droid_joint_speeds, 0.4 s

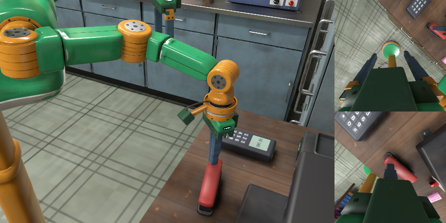R joints 85 -18 99 65 91 79 133, 437 -263 64, 0 1 -100, 0 -100 -1, 0. L joints 116 -4 -98 54 -63 98 -122, 391 -13 259, 0 0 -100, 0 -100 0, 80. Torso joints 849. Camera 170 -737 587, 25 77 -58, 95 -30 0

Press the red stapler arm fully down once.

[0.42, -0.09, -0.05, 0.33, -0.25, 0.30, -0.20, 0.37, 0.00, 0.01, 0.01, 0.02, 0.00, 0.00, 0.01, 0.00, 0.001]
